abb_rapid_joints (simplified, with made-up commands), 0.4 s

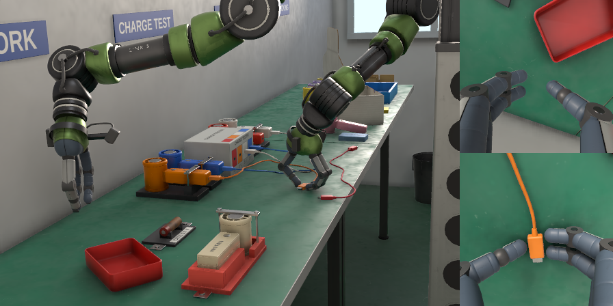R joints -56 -24 86 -47 -58 -83, 244 -100 800, 1 0 -100, -96 27 -1, 20, tips 0 -20 129, 12 18 131, -12 18 131. L joints 14 20 60 -40 -86 -79, 535 409 916, -1 -1 -100, -34 94 0, 24, tips 0 21 146, 12 -20 146, -12 -21 147. Torso joints 835. Base. Camera -116 1325 1263, 35 -90 -24, -94 -35 -5
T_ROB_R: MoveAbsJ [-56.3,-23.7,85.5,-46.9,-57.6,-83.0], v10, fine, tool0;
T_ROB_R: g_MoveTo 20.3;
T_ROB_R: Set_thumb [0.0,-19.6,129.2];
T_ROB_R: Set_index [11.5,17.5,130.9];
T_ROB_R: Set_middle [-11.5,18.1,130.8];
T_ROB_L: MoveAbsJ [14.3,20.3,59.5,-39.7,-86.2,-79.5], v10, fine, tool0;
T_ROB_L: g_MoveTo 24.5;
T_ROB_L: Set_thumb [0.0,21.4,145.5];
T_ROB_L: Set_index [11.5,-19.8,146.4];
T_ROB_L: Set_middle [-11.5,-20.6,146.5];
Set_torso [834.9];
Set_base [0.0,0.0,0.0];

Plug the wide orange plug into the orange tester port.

T_ROB_R: MoveAbsJ [-56.2,-23.6,85.2,-46.6,-57.4,-83.0], v10, fine, tool0;
T_ROB_R: g_MoveTo 0.0;
T_ROB_R: Set_thumb [0.0,-15.0,129.7];
T_ROB_R: Set_index [11.5,11.2,130.6];
T_ROB_R: Set_middle [-11.5,12.4,130.4];
T_ROB_L: MoveAbsJ [14.3,20.2,59.7,-39.7,-86.3,-79.5], v10, fine, tool0;
T_ROB_L: Set_thumb [0.0,20.6,145.5];
T_ROB_L: Set_index [11.5,-19.3,147.1];
T_ROB_L: Set_middle [-11.5,-20.4,146.6];
Set_base [0.2,0.1,0.0];
